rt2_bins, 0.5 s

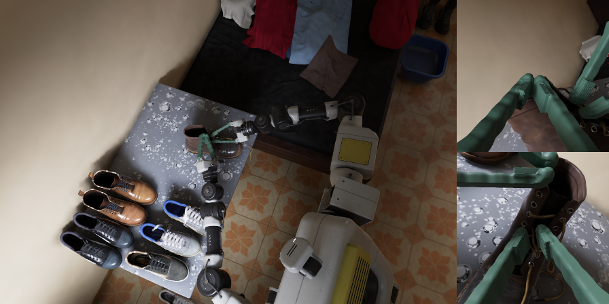R 705 -425 119, 82 39 -42, 57 -66 50, 10. L 733 -385 188, 53 -85 8, -57 -42 -70, 0. Camera 352 135 1540, 17 -34 -93, -93 -38 -4

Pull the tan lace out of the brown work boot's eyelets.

0 124 118 136 128 128 128 252 128 128 128 128 128 128 254
